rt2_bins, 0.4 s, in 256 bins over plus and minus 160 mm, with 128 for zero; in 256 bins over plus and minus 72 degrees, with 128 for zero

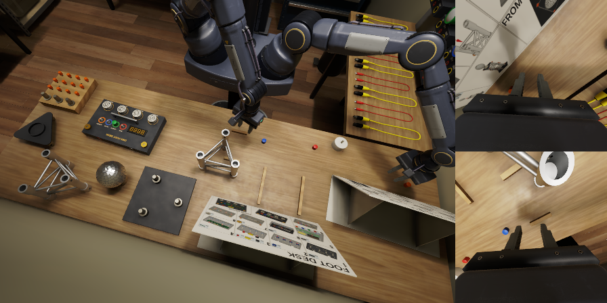R 326 90 90, 0 0 -100, -41 -91 1, 39. L 368 701 70, 0 0 -100, -81 -58 0, 26. Base. Camera 781 108 858, -39 -7 -92, -25 97 3

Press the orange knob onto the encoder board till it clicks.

0 128 127 128 128 128 128 164 128 128 128 128 128 128 195 128 189 128
